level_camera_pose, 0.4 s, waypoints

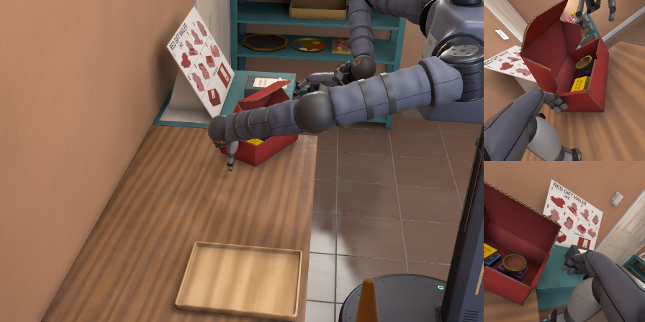R 207 856 1789, -34 94 6, -72 -30 63, 69, tips 15 5 124, 24 89 125, 6 89 125, -10 40 66, -21 39 60. L -29 919 1573, 1 97 24, -4 24 -97, 71, tips 15 -4 124, 24 -89 125, 6 -90 125, -10 -40 66, -21 -39 59. Base. Camera 1763, 0 51 86, 100 0 0
R552714697466594506428470563069t500500500i500500500m500500500r500500500l500500500 L493730643501597524496524403071t500500500i500500500m500500500r500500500l500500500 B500500500

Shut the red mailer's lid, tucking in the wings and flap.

R536730703467594497434479572069 L493730643502597524496524403071i499500501r500500499l501499500
